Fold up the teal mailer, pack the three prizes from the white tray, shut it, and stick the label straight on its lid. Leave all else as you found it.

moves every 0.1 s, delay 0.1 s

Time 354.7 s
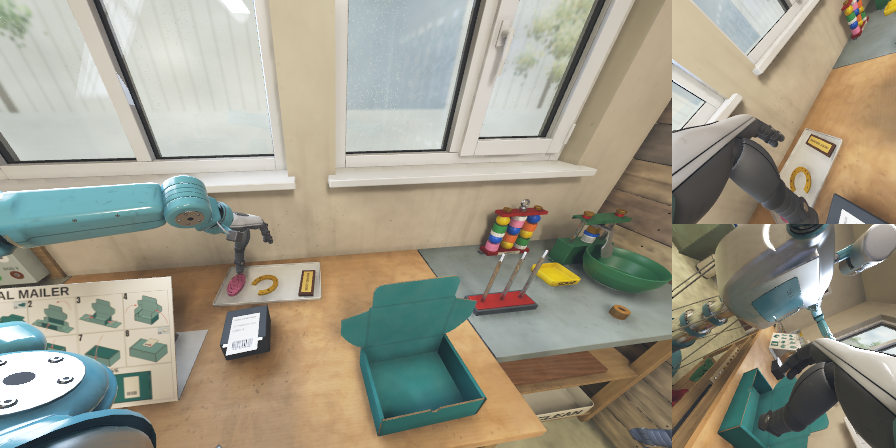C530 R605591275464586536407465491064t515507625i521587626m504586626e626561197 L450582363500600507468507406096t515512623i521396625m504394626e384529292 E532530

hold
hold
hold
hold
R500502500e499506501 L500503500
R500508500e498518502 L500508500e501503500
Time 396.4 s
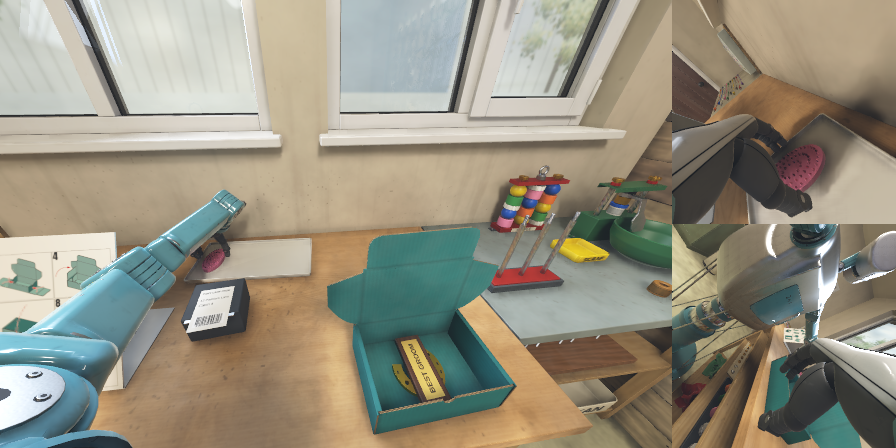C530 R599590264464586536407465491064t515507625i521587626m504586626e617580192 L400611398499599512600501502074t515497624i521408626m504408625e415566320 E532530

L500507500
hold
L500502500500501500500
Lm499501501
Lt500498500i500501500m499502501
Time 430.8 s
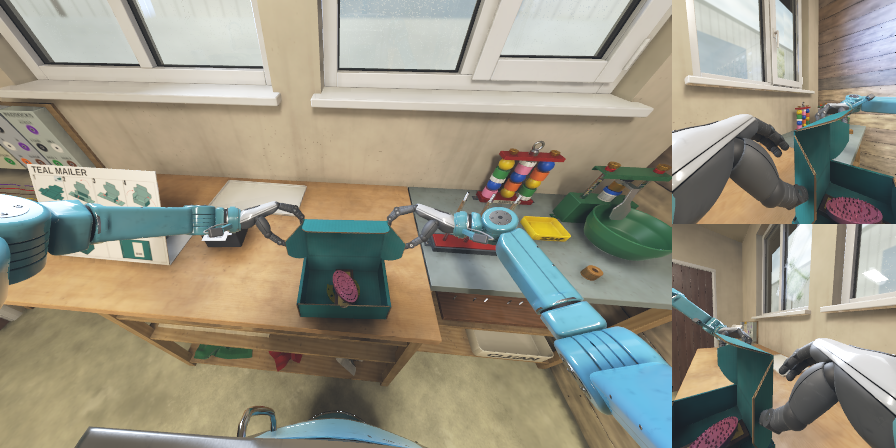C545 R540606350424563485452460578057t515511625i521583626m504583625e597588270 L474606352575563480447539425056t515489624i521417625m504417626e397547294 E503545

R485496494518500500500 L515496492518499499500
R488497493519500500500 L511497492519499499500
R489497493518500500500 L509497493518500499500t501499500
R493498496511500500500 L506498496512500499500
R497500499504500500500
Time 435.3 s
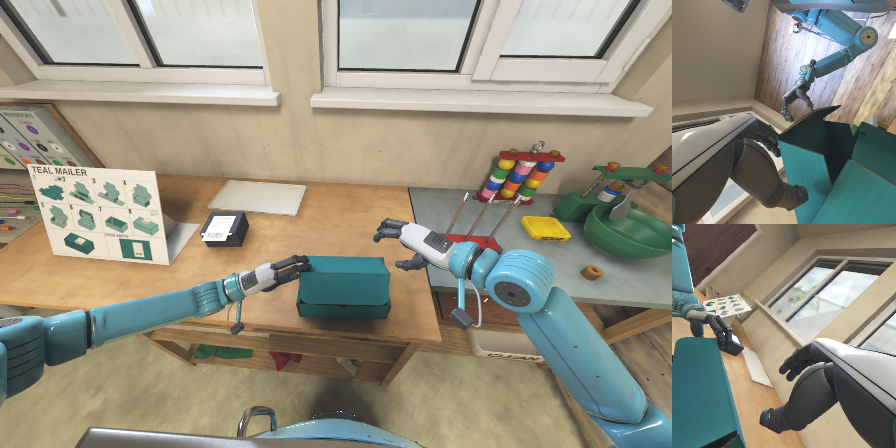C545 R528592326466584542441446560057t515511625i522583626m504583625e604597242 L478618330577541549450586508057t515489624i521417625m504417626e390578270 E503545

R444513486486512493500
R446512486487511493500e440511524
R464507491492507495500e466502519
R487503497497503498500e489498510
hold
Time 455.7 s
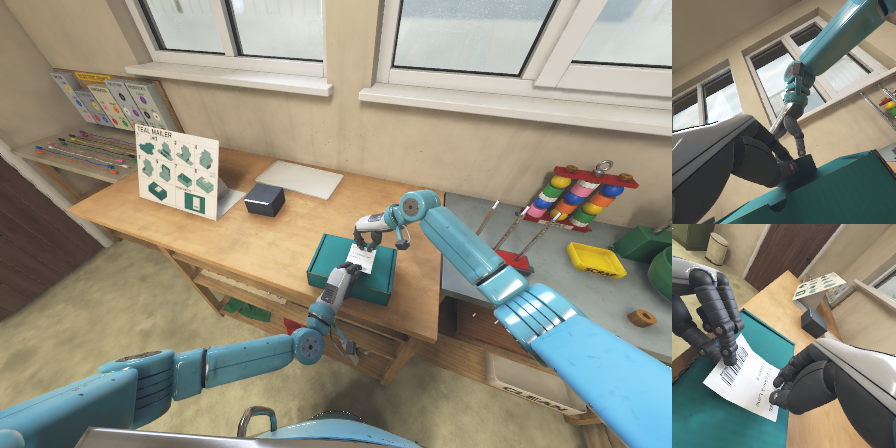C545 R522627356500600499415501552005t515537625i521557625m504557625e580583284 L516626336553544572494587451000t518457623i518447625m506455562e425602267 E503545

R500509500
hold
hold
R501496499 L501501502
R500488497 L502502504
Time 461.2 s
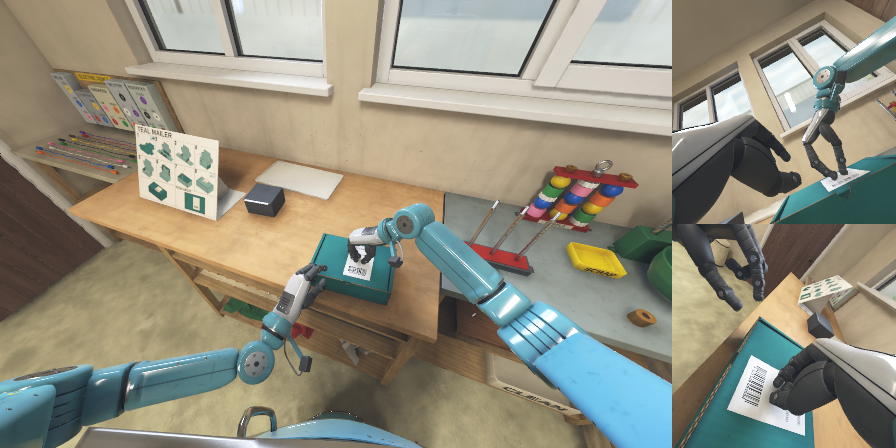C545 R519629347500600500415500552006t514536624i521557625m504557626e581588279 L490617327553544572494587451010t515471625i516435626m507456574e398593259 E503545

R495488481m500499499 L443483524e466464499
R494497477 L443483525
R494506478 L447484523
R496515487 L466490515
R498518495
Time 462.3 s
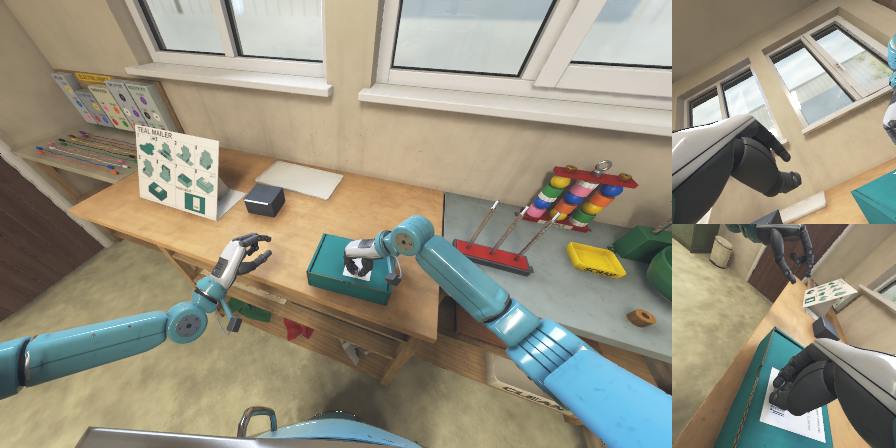C545 R516630338500600500415500552006t515536624i521557625m504557625e584592274 L457607341553544572495587451010t515471625i516435626m507456574e380573258 E503545

R504482498t500494500i500507500m500506500
R510462495t500487500i500514500m500512501
R526460491t500483500i500517500m500516500
R543476484t500486500i500513500m500513500
R553486482t500492500
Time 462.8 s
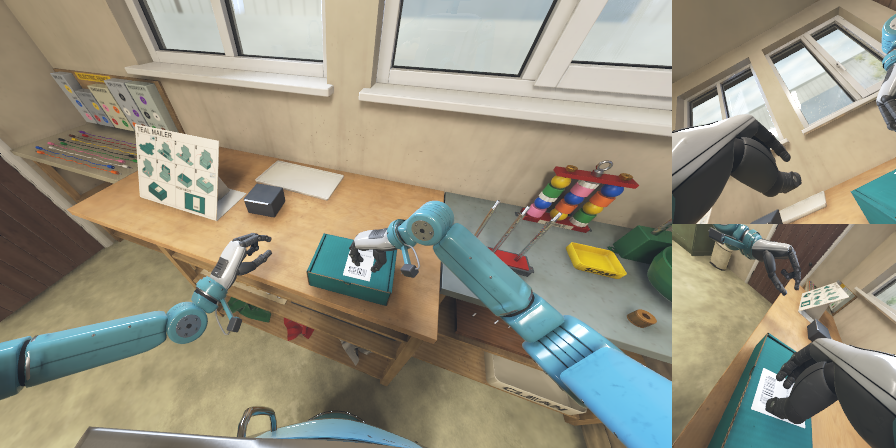C545 R524617335500600500415500552032t515523625i521571625m504570625e589589274 L457607341554544572495587451010t515471625i516435626m507456574e380573258 E503545

R555490481t500497500i500502500
R555491482
R555492482
R555492482
R551492483
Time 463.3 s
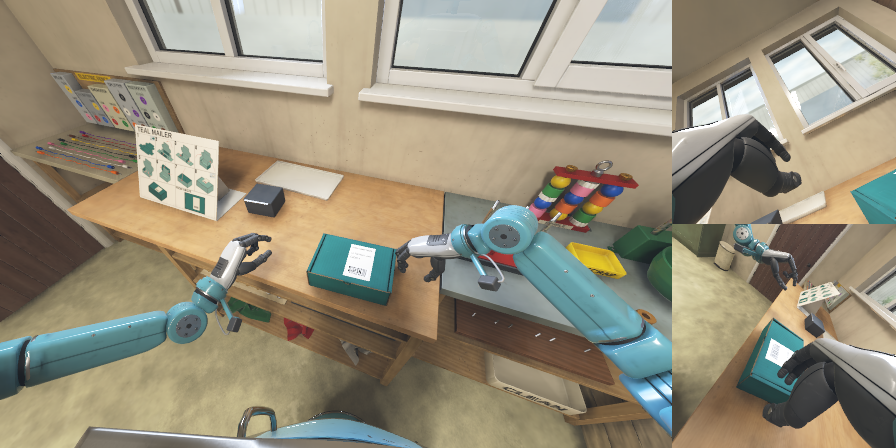C545 R552612325500600500415500552042t515518625i521575625m504575625e611583260 L457607341554544572494587451010t515471625i516435626m507456574e380573258 E503545

R532495489
hold
hold
R499500501
hold
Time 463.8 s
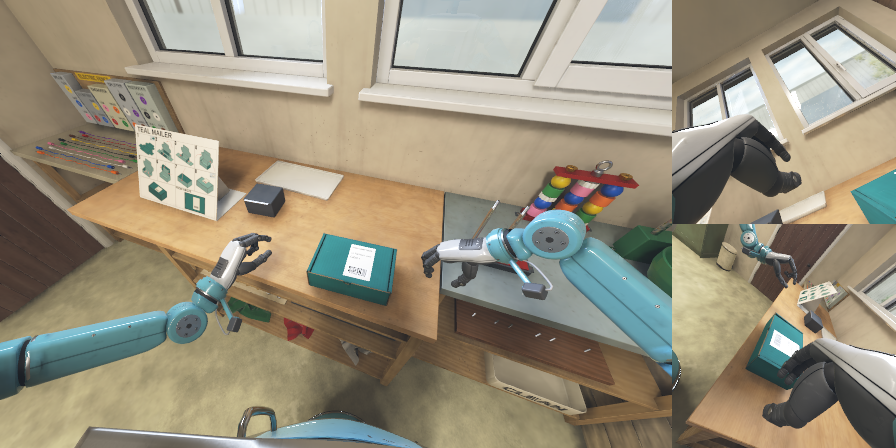C545 R563610321500600500415500552042t515518625i521575625m504575625e620578251 L457607341553544572495587451010t515471625i516435626m507456574e380573258 E503545

hold
hold
hold
hold
hold
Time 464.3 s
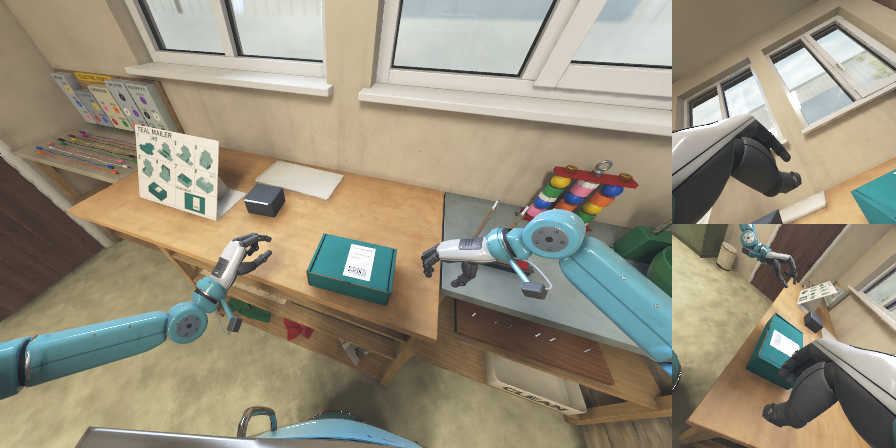C545 R563610321500600500415500552042t515518625i521575625m504575625e620578251 L457607341553544572495587451010t515471625i516435626m507456574e380573258 E503545

hold
hold
hold
hold
hold
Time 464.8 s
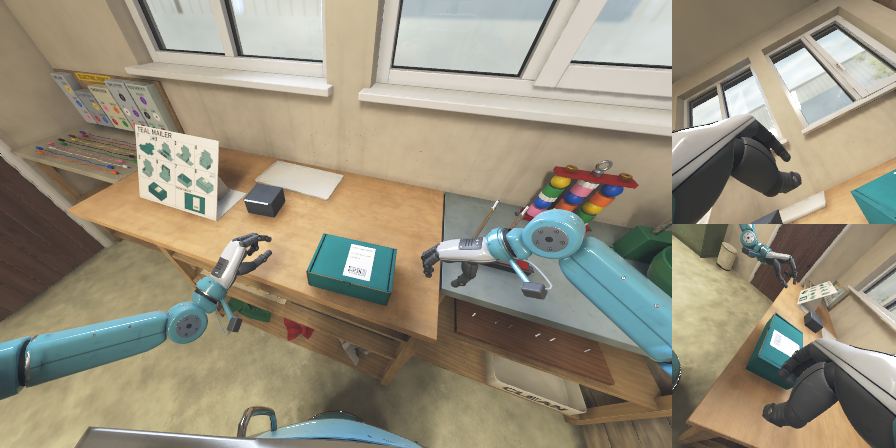C545 R563610321500600500415500552042t515518625i521575625m504575625e620578251 L457607341553544572494587451010t515471625i516435626m507456574e380573258 E503545

done
